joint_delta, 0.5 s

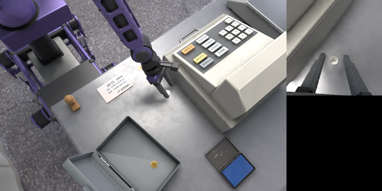R joints -30 49 -1 102 144 1 36, 557 299 29, 43 24 -87, 49 -87 0, 43. Torso joints 84. Camera 728 27 766, -27 23 -94, 61 79 1

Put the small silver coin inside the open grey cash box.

R493516490493501511503500
